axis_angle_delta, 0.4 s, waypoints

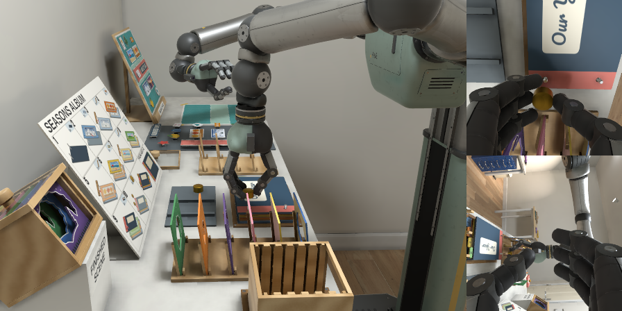R 531 -92 229, -55 84 -1, -1 0 100, 20, tips 0 -20 145, 23 18 146, 0 18 147, -23 18 147. L 514 274 78, 0 1 -100, -100 10 0, 20, tips 0 18 144, 23 -11 145, 0 -19 147, -23 -14 145. Base. Camera 628 1124 471, -9 -93 -35, -100 9 1

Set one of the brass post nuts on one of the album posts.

right position: 0.0 0.0 0.0; gripper: 2.0; thumb: 0.0 0.0 0.0; index: 0.0 0.1 0.0; middle: 0.0 0.0 0.0; ring: 0.0 0.0 0.0
left position: -0.1 -0.2 -0.4; rotation: -0.01 0.02 1.00 2.8; gripper: 0.5; thumb: 0.0 -0.6 -0.2; index: 0.0 0.0 0.0; middle: 0.0 1.2 -0.4; ring: 0.0 -0.1 0.0
base: 0.0 0.0 0.0
